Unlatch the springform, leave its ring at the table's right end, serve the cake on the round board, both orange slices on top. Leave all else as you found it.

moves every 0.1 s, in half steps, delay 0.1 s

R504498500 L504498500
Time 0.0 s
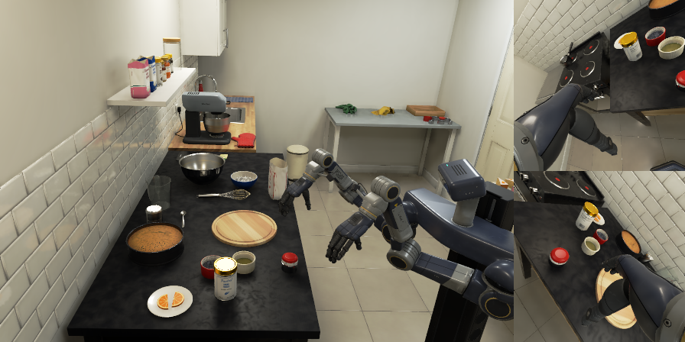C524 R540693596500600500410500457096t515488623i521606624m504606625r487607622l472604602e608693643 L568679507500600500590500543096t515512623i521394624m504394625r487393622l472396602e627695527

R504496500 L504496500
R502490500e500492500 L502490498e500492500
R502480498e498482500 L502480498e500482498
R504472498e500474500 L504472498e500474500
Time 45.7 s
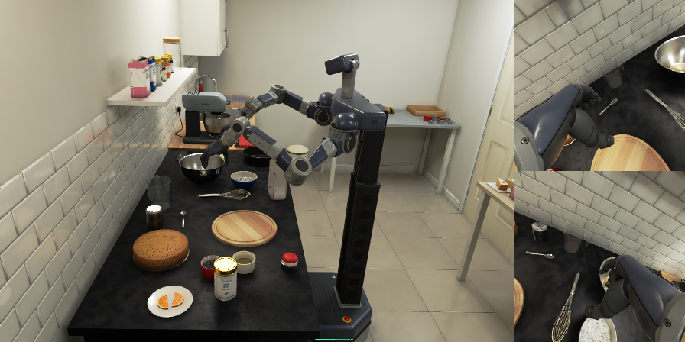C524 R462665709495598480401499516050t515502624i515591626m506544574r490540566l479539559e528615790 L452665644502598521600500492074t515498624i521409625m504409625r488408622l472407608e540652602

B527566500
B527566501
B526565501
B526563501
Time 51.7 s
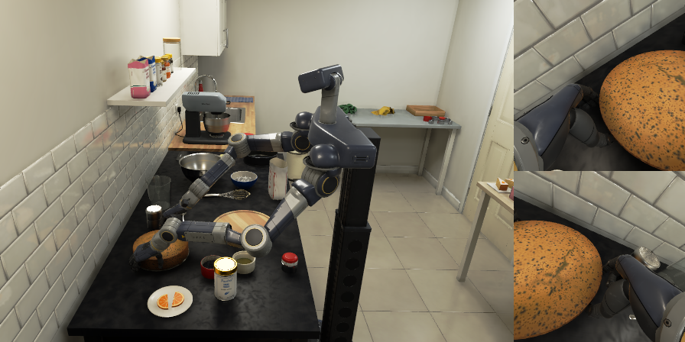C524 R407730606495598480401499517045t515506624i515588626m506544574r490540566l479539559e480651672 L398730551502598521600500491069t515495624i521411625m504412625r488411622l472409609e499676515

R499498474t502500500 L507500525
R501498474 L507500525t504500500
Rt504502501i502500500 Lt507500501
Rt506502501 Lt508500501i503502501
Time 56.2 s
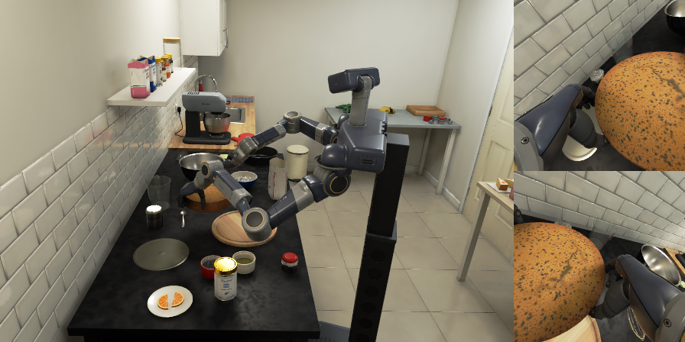C524 R459694653490598484412498547047t508505624i512589625m506544572r490540564l479539558e544630703 L437694607507598518593500464069t508494624i517408625m504412625r488411622l472409609e500669527

R579528485496488500500e534514530 L600530515502498498500e535540486
R571540484496488500500e531522525 L590542514502498498500e537546492
R563548485496490500500e527530521 L584550514502498498500e541548493
R561552485496490502500e526534517 L582554515502500500500e544548495
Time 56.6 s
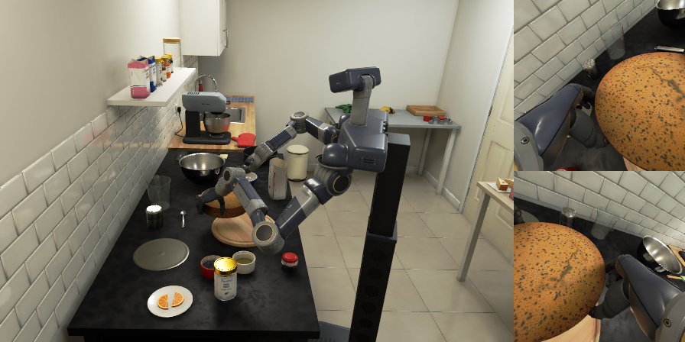C524 R476703654491598483409499542047t508505624i512590625m506544572r490540564l479539558e553632711 L456703607506598519595500469069t507494624i517408625m504412625r488411622l472409609e508678522

R560552483496490502500 L582554513504500500500e550546496
R560552483496490500500 L580554513504500498500e552546498
R556546483498490500500 L574548514502500498500e549540502
R546540483 L564542513502500500500e543532503
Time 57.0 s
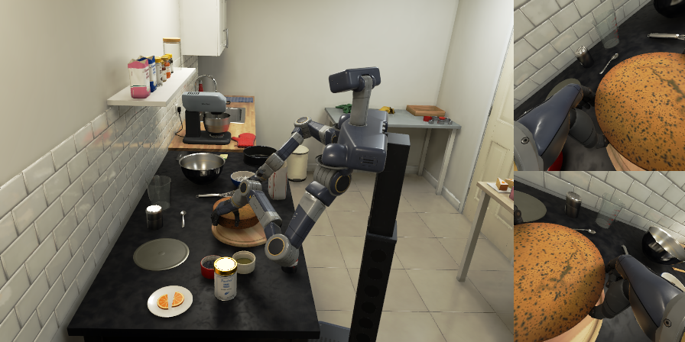C524 R489716655491598482408499539047t508505624i512590625m506544572r490540564l479539558e560640715 L470716607505598519596500472070t507494624i517408625m504412625r488411622l472409609e520689520

R530530480496492500500 L544532513
R518522480 L528524513
R508516481 L520520514
R504516481 L516518514
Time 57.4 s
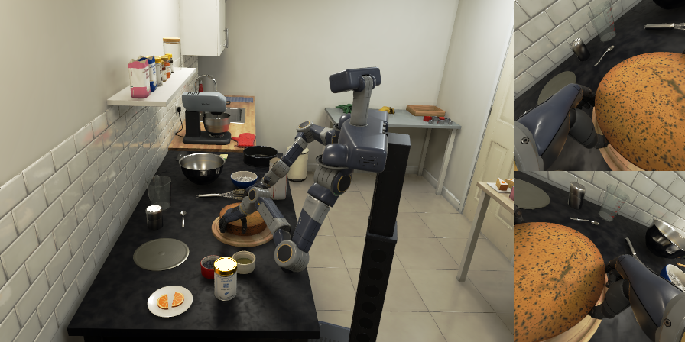C524 R495723655492598482407499537047t508505624i512590625m506544572r490540564l479539558e564646716 L477723607505598519597500474070t507494623i517408625m504412625r488411622l472409609e529694519

R502514480 L514516513
R502512480 L514514513
R502506480 L514506515
hold
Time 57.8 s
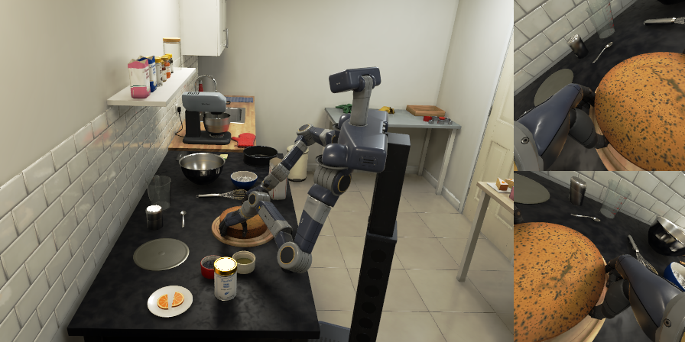C524 R495727655492598482407499537047t508505624i512590625m506544572r490540564l479539558e565650716 L477727607505598519597500474070t507494623i517408625m504412625r488411622l472409609e531696519

hold
R505498491498494502500 L510500503504504498500t508499501i503504501
R508496503498492502500i503498500r500500501 L511498491504502498500t508500501i503503501r500499500l500499500
R509496511t506499500i503500500m500500501l500500501e518486512 L508498481t506503501i503502501m500498500r500498500l500498499
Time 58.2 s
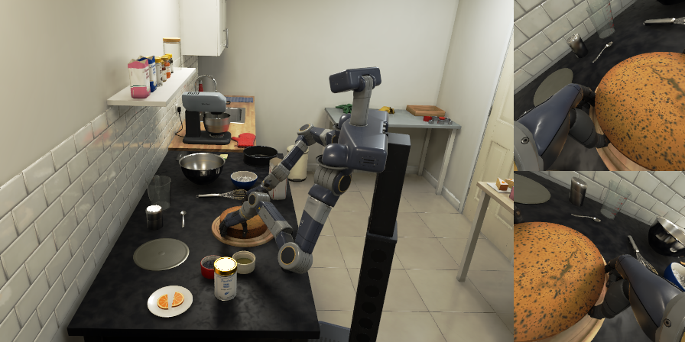C524 R495727655492598482407499536047t510505624i512590625m506544572r490540564l479539558e565650716 L477727606506598520596499474069t510493624i518407625m504412625r488411622l472409609e532696519

R510494517498496502500t503498500i502502500m500500502r500500502e517484510 L505496475500500500500t504504500i502501500m500497500r500497500
R508486521500498502500e519482512 L501490474l500497499
R506476519502498502500t500498500e515476510 L499480478
R505460511e509462509 L498464484
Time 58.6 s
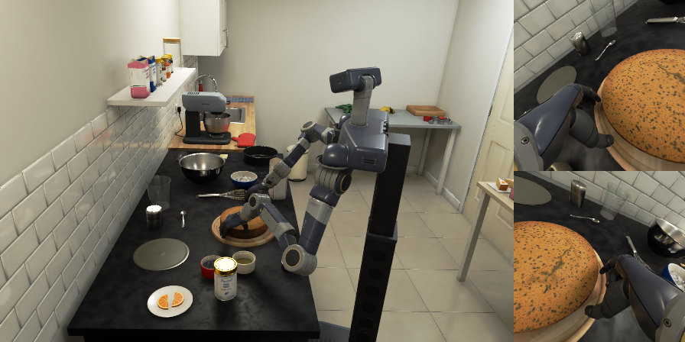C524 R496725659491598481406498533049t515503624i515591625m506544574r490540566l478539559e569647719 L478726601506598520597499474074t515497624i521409625m504409625r488408622l473409609e535695516

R505446506e505450507 L499448490
R503438506e505442507 L499436492
R505440506e506444503 L501436492e476490499
R504450504e508456501 L501446494e470478497
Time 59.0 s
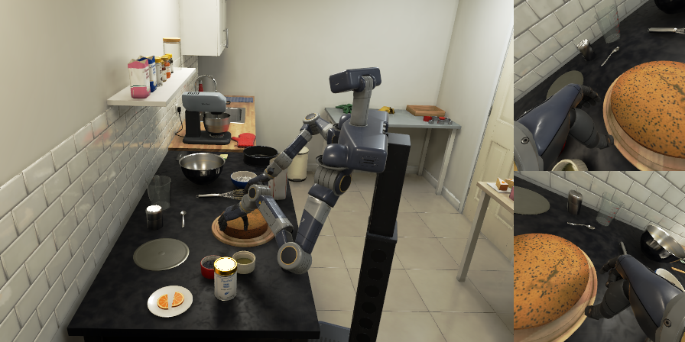C524 R497713661491598481406498533050t515502624i515591625m506544574r490540566l478539559e571637720 L477714599506598520597500474074t515497624i521409625m504409625r488408622l472407608e530692514

R502464502e506468501 L500462496e471476495
R502482502 L500480498e484490500
L502494500e494498501
hold
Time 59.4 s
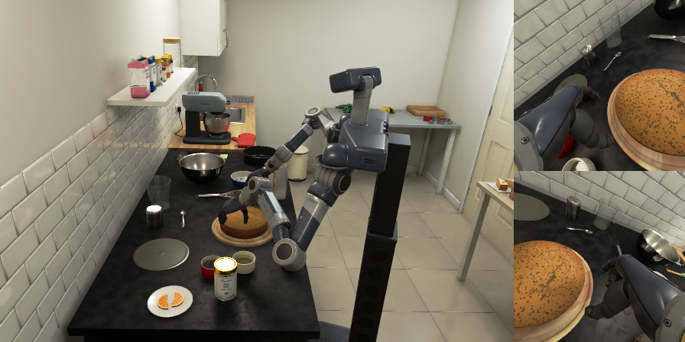C524 R497707662491598481406498533050t515502624i515591625m506544574r490540566l478539559e573629721 L477707598506598520597499474074t515497624i521409625m504409625r488408622l472407608e526689514

hold
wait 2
L500500496
hold
hold
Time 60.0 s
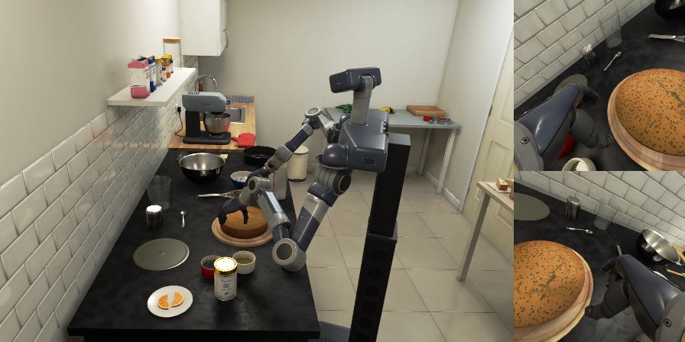C524 R497707662491598481406498533050t515502624i515591625m506544574r490540566l478539559e573629721 L477707598506598520597499474074t515497624i521409625m504409625r488408622l472407608e526689513

hold
Lt500501500i500499500m500501500
R502498498 Lt501504501i499496501m500513497r500507499l500502501
Lt501509500i497491500m501535482r500532490l502520503
Lt500512499i495489498m501541463r502549467l506545492
Lt500510499i496491498m502531455r503540451l507552465
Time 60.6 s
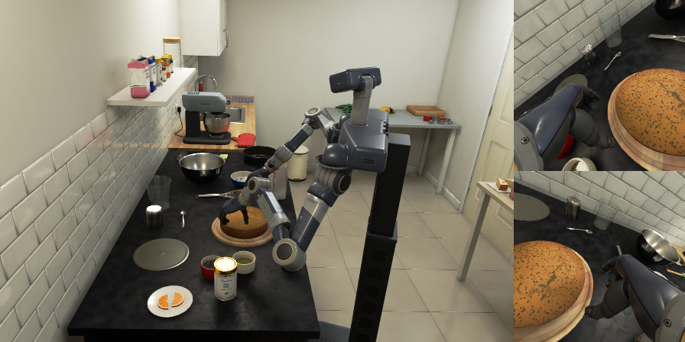C524 R497707662491598481406498533050t515502624i515591625m506544574r490540566l478539559e573629721 L477707598506598520597499474071t515504624i519401626m505435615r487430616l473420611e526689513

Lt500506499r502519460l505532453
Ll500507464
Lm500501496l500498483
Lr500500498l500498495
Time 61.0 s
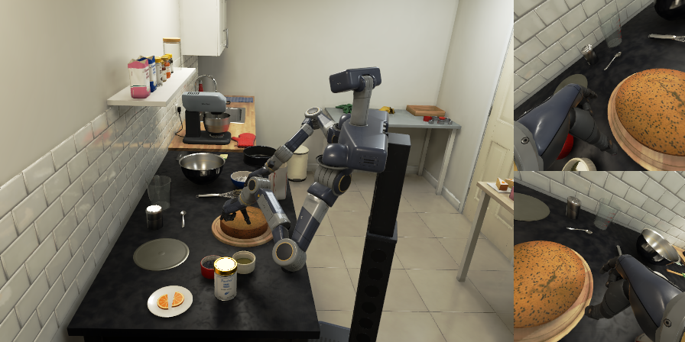C524 R497707662491598481406498533050t515502624i515591625m506544574r490540566l478539559e573629721 L477707598506598520597499474072t515512623i516394624m506456576r490460570l478461564e526689513

Re506518503 Lr500499496l501500497
Re517546508 Lr500500498e496504500
Re521564506 Lr500500498
Re525574503
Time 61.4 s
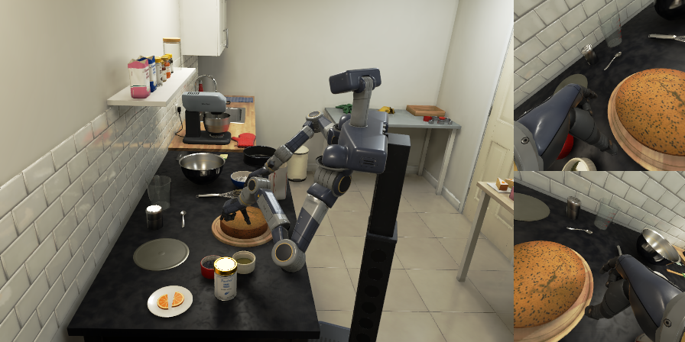C524 R497707661491598481406498533050t515502624i515591625m506544574r490540566l478539559e574634721 L477707598506598520597499474072t515512623i515394624m506456575r490460567l479461560e525690513

Re526578499
Re523576493
Re523574489
Re520574484
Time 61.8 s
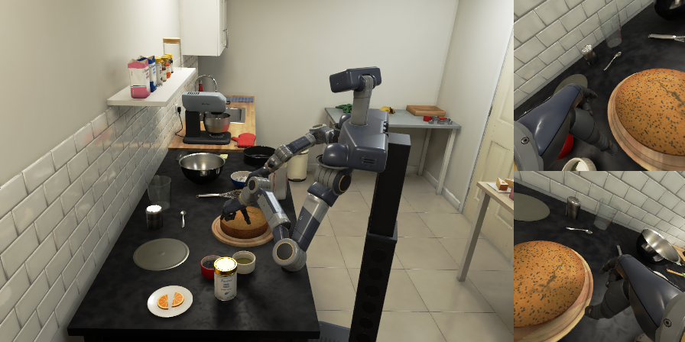C524 R497707662491598481406498533050t515502624i515591625m506544574r490540566l478539559e580651721 L477707598506598520597499474072t515512623i515394624m506456575r490460567l479461559e526689513

Re520576478
Re517572474 Lt500499500i500501500
R505492509500498500500e518540486 L496502486500498500500t500490501i500509501
R511482525502496500500e523500503 L488504469498496500500t500488501i500512501
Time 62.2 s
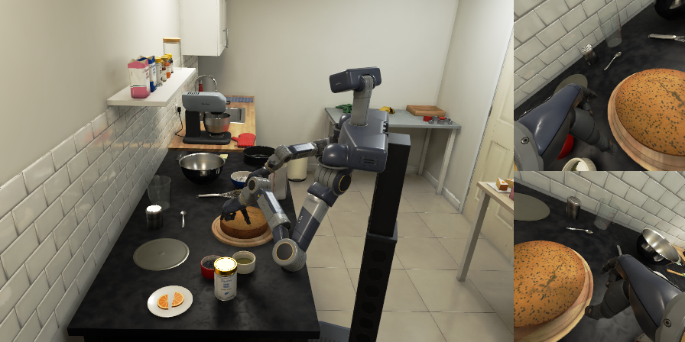C524 R497707662491598481405498533050t515502624i515591625m506544574r490540566l478539559e585667716 L477707598506598520597499474070t515511623i516396624m506456575r490460567l479461559e526689513

R517470540506492499500 L478508448496494502500t500487499i500516495
R520460554508490499500 L468512431496494502500t500489494i500514489
R526454565508490497500 L463514420494492501500t500488486i500514483e530490464
R527448573508488497500 L460516412494490501500t501489484i500505491e526484465
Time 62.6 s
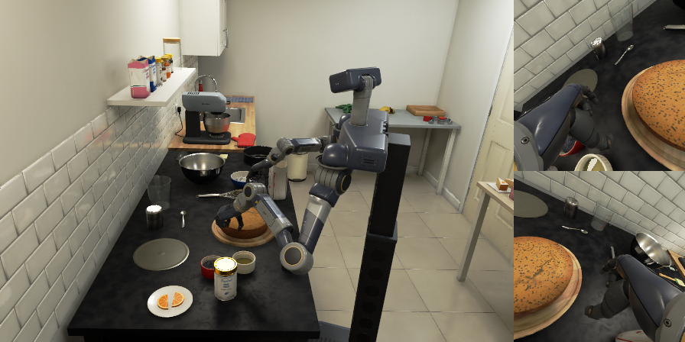C524 R501700672493599485404497527050t515502624i515591625m506544574r490540566l478539559e592663719 L470710585504598517598499479042t515494621i516417617m506456575r490460567l479461559e531689509

R527446577510488497500 L459516410494490501500t500495491i500503494
R529446577510488497500 L457516410494492501500t499498497i500500499
R529446575510486497500 L457516408492492501500t499495500i500505499m500500498r500499498l500500499
R527446575510486497500e543458503 L457516408492490501500t500498499i500499500m500500499r500500499l500500501e516486478
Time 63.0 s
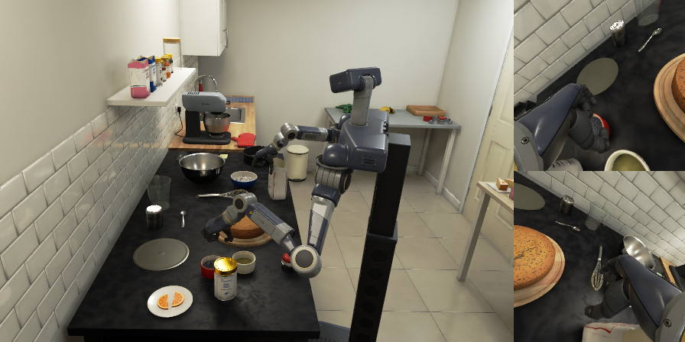C524 R507688690497600492402498517050t515502624i515591625m506544574r490540566l478539559e604653722 L460714565503599513599499485032t515486609i516422609m506456575r490460567l479461559e538687502

R526452569508488497500e534462500 L457516410494490503500t501495499i501504499m500500499r500500499l500500499e512484479
R523458562508490497500 L457516410494490503500t501500498i500499499l501500500e508484483
R520466548506492497500 L457516408494490501500i500500499m500500501r500500501l500500501e502486486
R514474535504494498500 L457516408494490501500r500500501l500500501e499486488
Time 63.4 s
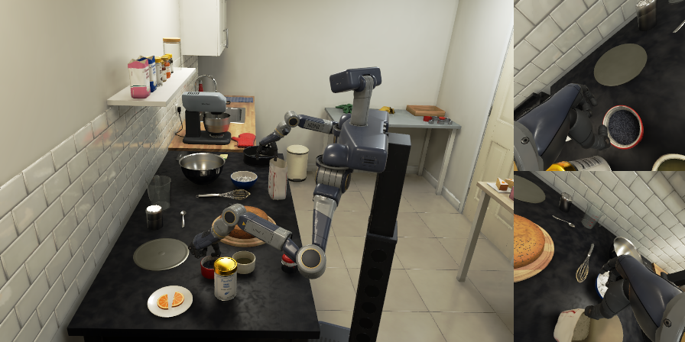C524 R512678705499600498400499508050t515502624i515591625m506544574r490540566l478539559e613645722 L450717544502600508600499493027t516482607i516424608m506456573r490460565l479461559e541683497

R508486519504498500500 L457516410494492503500e495486491
L457516410492492503500e491484491
R502500500500500500500 L460514416492490503500e487484493
L465512425494492503500e485486496
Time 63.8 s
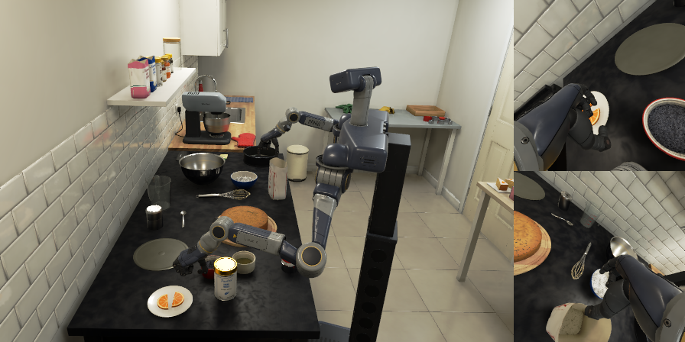C524 R514675709500600500400500507050t515502624i515591625m506544574r490540566l478539559e615643722 L440721524501600503600499500028t516483607i516423607m506456574r490460566l479461560e540680494

L473510441496494500500e488490497
L483506458496496500500e488492497
L491504477
L497500492500498502500
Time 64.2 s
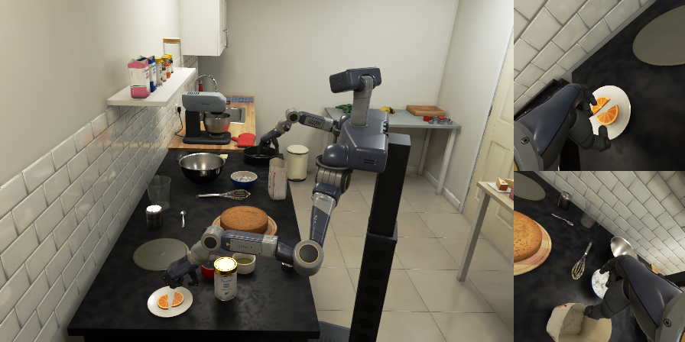C524 R514675709500600499400500507050t515502624i515591625m506544574r490540566l478539559e615643722 L435724512500600500600500504028t516483607i516423607m506456574r490460566l479461560e537677494

hold
hold
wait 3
L502498502
hold
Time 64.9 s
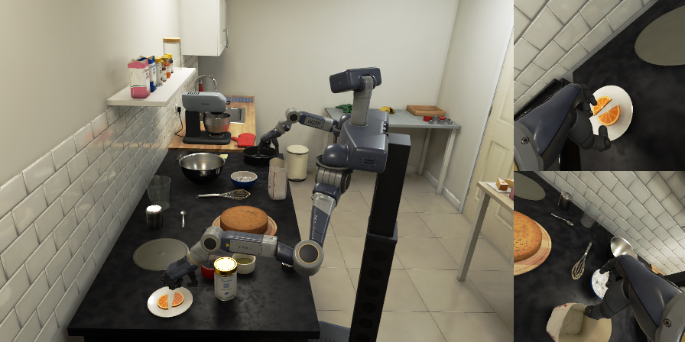C524 R514675709500600499400500507050t515502624i515591625m506544574r490540566l478539559e615643722 L434724512500600500600500504028t516483607i516423607m506456574r490460566l479461560e537677494

hold
L502520498498502500500
L500540496498504500500
L498544498500506500500
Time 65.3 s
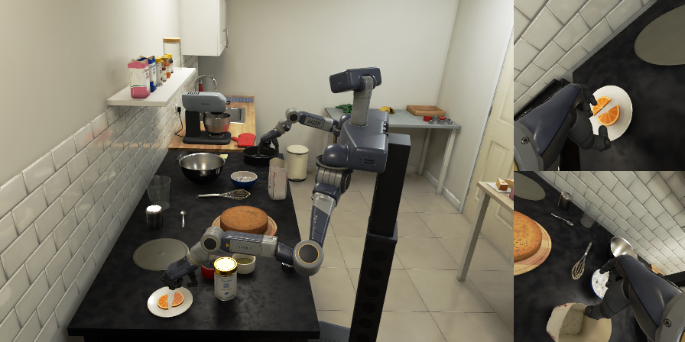C524 R514675709500600499400500507050t515502624i515591625m506544574r490540566l478539559e615643722 L434725512500600500600500504028t516483607i516423607m506456574r490460566l479461560e537678494

L498538498
L500530498500502500500
L502524500
R504498500 L504520500
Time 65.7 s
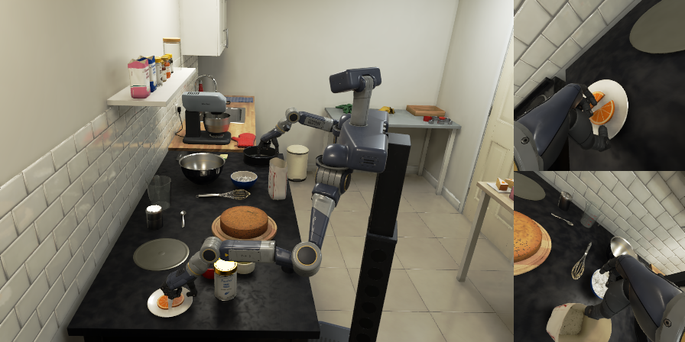C524 R514675709500600499400500507050t515502624i515591625m506544574r490540566l478539559e615643722 L433734512500600500600500501028t516483607i516423607m506456574r490460566l479461560e537681496

L502518500e498500502
L502510500
hold
hold
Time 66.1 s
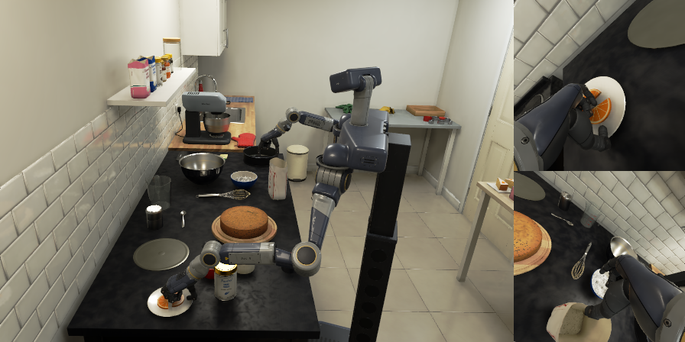C524 R514675709500600499400500507050t515502624i515591625m506544574r490540566l478539559e615643722 L433737512500600500600500500028t516483607i516423607m506456574r490460566l479461560e537681497

hold
Lt501495500i501505501
hold
Li501505500
Lt500497500i500505500
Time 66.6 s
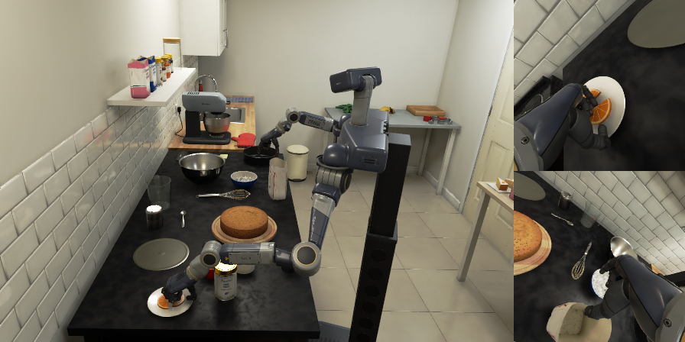C524 R514675709500600499400500507050t515502624i515591625m506544574r490540566l478539559e615643722 L433737512500600500600500500024t516480606i517426608m506456574r490460566l479461560e536681497

Li500505500
Lt500499500i500505500
Lt500502500i500501500
Lt501499500i501502499m500500499r500500499l500500499
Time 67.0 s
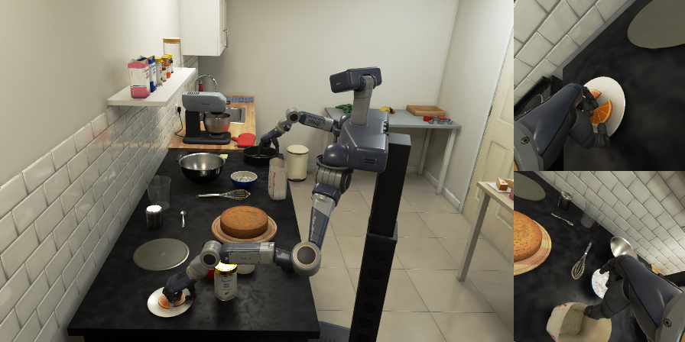C524 R514675709500600499400500507050t515502624i515591625m506544574r490540566l478539559e615643722 L433737512500600500600500500019t516478606i517431608m506456574r490460566l479461560e536681497

Lt501497499i501503498m500500497r500500497l500500497
Ll501500497
Lt500496499i500504499m500500497r500500497
Li500506498m500500497r500500497l501499498
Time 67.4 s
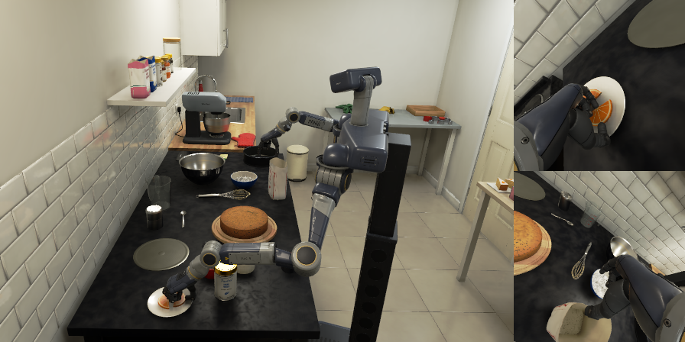C524 R514675709500600499400500507050t515502624i515591625m506544574r490540566l478539559e615643722 L434737512500600500600500500019t517477606i517431608m506456572r490460564l479461557e536681497

hold
Lt500496499i501506498m500500497r500500497l500500498
Lm500500497r500500497l500500498
L502498498
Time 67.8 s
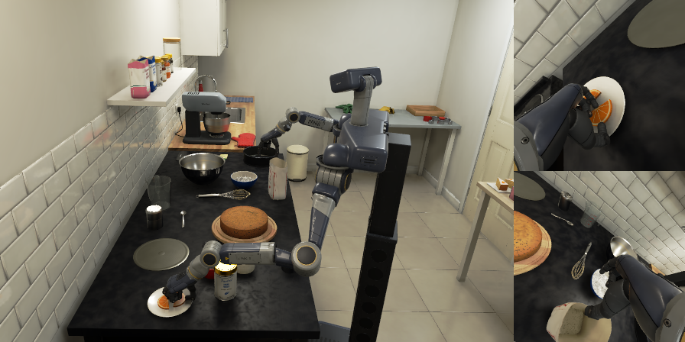C524 R514675709500600499400500507050t515502624i515591625m506544574r490540566l478539559e615643722 L434737512500600500600500500019t517477606i517431608m506456569r490460561l479460555e536681497

L502488498m500500497r500499497l500499498
L502476502
L505470506m500500497l500499498
L512470519
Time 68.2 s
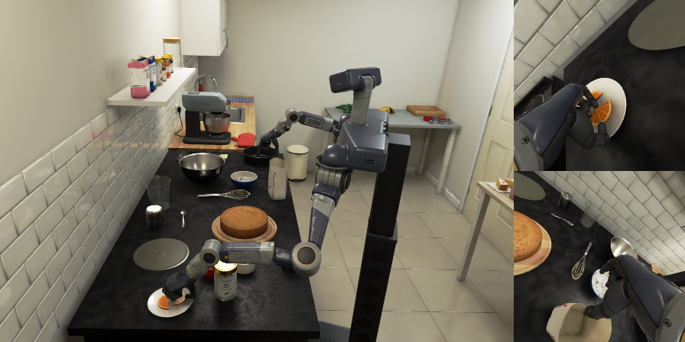C524 R514675709500600499400500507050t515502624i515591625m506544574r490540566l478539559e615643722 L434735512500600500600500500019t517477607i517431608m506456565r490460558l478459553e537680496

L520470536m500499498r500499499l500499499
L529468555
L536462570e506504501
L541458580r499498499e502502502
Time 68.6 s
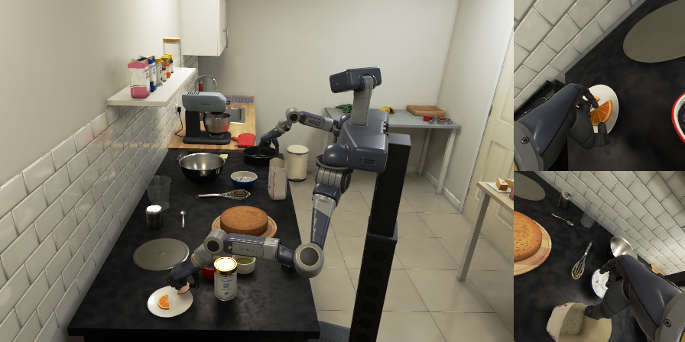C524 R514675709500600499400500507050t515502624i515591625m506544574r490540566l478539559e615643722 L437728520500600500600500501019t517477607i517431608m506455563r490459557l478458551e539681496

L542458582e495504507
L542460584e489506509
L544462586500500498500e481506512
L544468587e476506517
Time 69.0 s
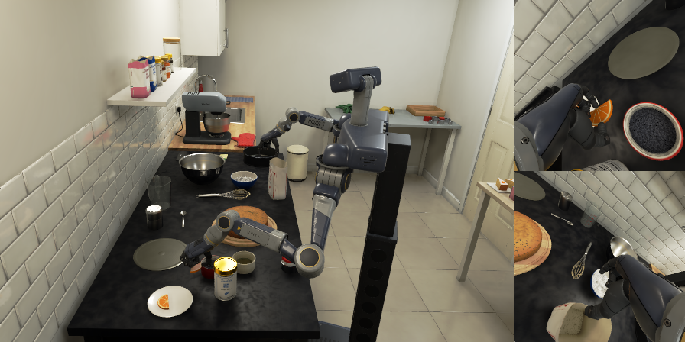C524 R514675709500600499400500507050t515502624i515591625m506544574r490540566l478539559e615643722 L446719538499600500600501501019t517477607i517431608m506455562r490457556l478458551e539683497

L544476587e472508523
L545484589e471512528
L547492591e468512534
L547498591e464514538
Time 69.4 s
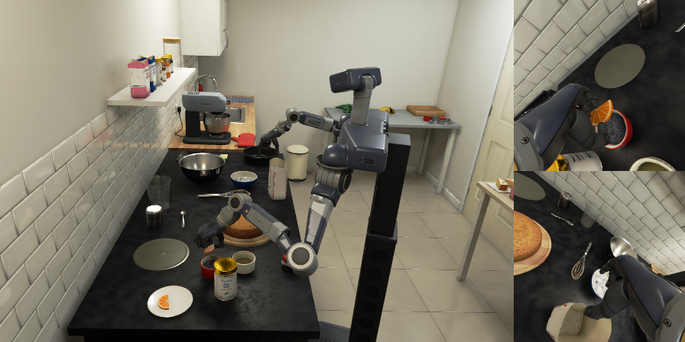C524 R514675709500600499400500507050t515502624i515591625m506544574r490540566l478539559e615643722 L456714558500600499600500501019t517477607i517431608m506455562r490457556l478458551e534685502

L547500589e461514545
L547502591500498500500e460512551
L547502591e458508557
L547502591e457508561
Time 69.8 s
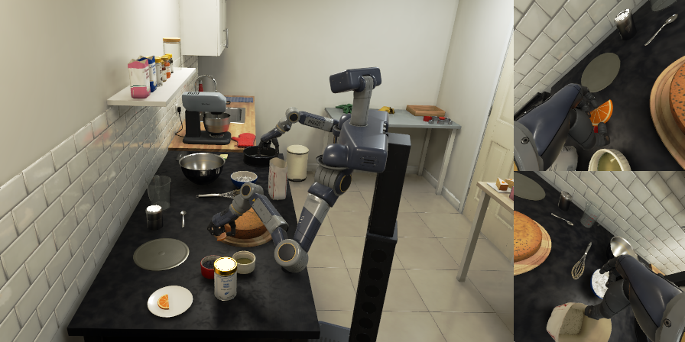C524 R514675709500600499400500507050t515502624i515591625m506544574r490540566l478539559e615643722 L466714579500600499600500502019t517477607i517431608m506455562r490457556l478458551e526688512

L545502589e457506567
L545502589e458504573
L547502589e463500579
L544502584e469498578
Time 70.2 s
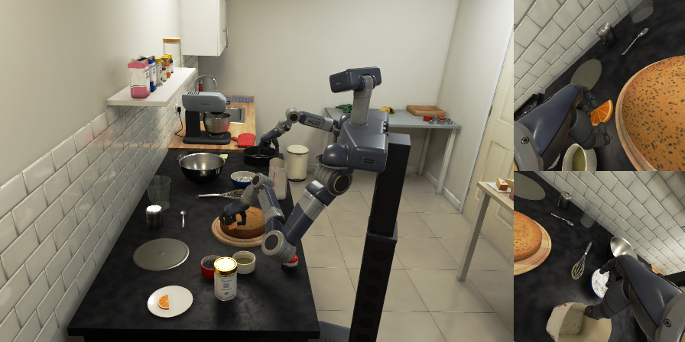C524 R514675709500600499400500507050t515502624i515591625m506544574r490540566l478539559e615643722 L476714599500600499600500502019t517477607i517431608m506455562r490457556l478458551e516689527

L539502574e476498571
L531510559e486500556
L521522540
L513528523
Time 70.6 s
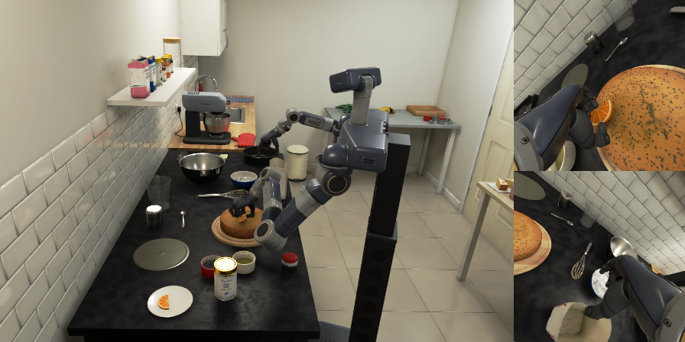C524 R514675709500600499400500507050t515502624i515591625m506544574r490540566l478539559e615643722 L485715616500600499600500502019t517477607i517431608m506455562r490457556l478458551e511689542

L509526507
L504516500
hold
hold
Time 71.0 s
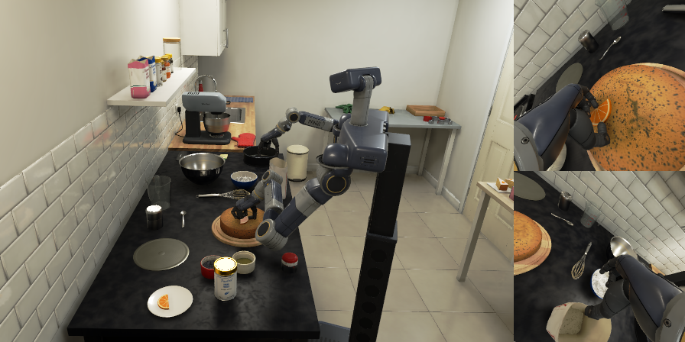C524 R514675709500600499400500507050t515502624i515591625m506544574r490540566l478539559e615643722 L486720620500600500600500502019t517477606i517430608m506455562r490457556l478458551e512690545

hold
Lt500498499i501503499
Lt501500500i500501500
Lt500502500i500499500
